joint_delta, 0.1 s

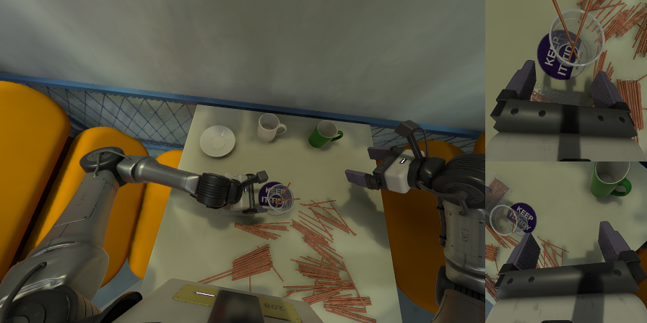R joints 17 54 0 134 -101 90 -2, 412 -293 209, 40 46 -79, 75 -66 -2, 94. L joints 55 34 -85 137 -138 55 26, 311 -31 95, 13 -73 -67, -98 -21 3, 87. Torso joints 248. Camera 215 9 621, 36 5 -93, 14 -99 0

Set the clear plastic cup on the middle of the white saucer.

R501499498500499500500500 L486505482502480488472507
